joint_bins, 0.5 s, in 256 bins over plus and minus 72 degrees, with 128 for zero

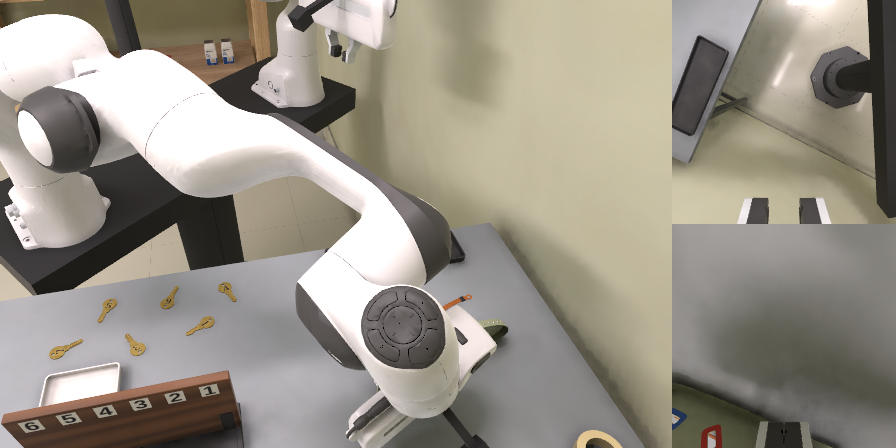R joints 5 70 -9 43 32 69 8, 858 -280 836, 0 36 -93, -30 -89 -34, 1. L joints 15 -7 22 124 9 60 -68, 466 34 1088, -2 -10 -99, -98 17 0, 20. Camera 966 -609 1435, -46 58 -67, 78 63 0

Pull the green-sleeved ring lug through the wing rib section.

124 131 131 127 126 119 97 0 128 128 128 128 128 128 128 63
